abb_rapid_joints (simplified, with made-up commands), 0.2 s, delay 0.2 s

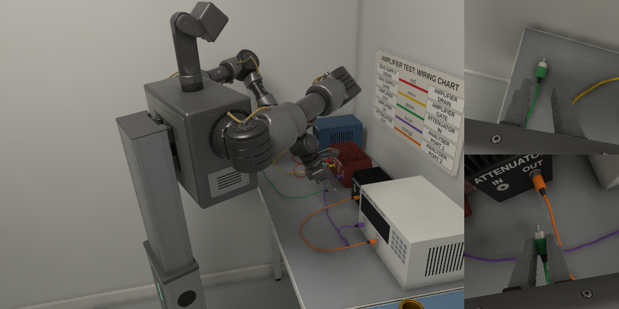R joints 98 -13 -130 101 -70 -16 55, 494 -62 88, 39 -24 -89, -51 -86 1, 13. L joints 96 22 -142 110 -75 -24 72, 476 394 76, 19 56 -81, 95 -33 0, 26. Torso joints 837. Base. Camera -294 -930 836, 38 81 -45, 88 -47 -11
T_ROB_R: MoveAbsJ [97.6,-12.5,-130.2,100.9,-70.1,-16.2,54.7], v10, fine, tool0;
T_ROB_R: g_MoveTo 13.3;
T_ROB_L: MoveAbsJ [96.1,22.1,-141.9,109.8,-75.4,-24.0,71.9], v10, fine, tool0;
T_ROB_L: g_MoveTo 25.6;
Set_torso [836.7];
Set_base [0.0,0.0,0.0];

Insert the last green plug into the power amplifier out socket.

T_ROB_R: MoveAbsJ [90.7,-6.1,-127.4,88.3,-65.1,-23.1,27.8], v300, fine, tool0;
T_ROB_R: g_MoveTo 0.0;
T_ROB_L: MoveAbsJ [96.1,22.0,-142.2,109.8,-75.2,-24.0,72.0], v10, fine, tool0;
Set_torso [837.9];
Set_base [0.2,0.0,0.0];
